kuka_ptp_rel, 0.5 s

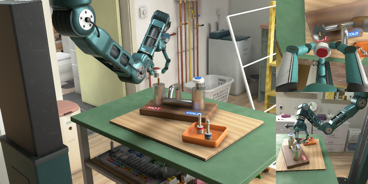R joints -9 42 95 36 -110 141, 559 134 215, -1 -1 -100, -36 -93 1, 44, tips 0 -30 152, 27 16 152, -26 15 152. Torso joints 757. Base. Camera -512 -925 631, 63 70 -32, 73 -68 -6

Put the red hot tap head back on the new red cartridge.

PTP_REL {A1 -0.79, A2 3.51, A3 -8.77, A4 -0.16, A5 3.49, A6 -4.46}
GRIP(29.3)
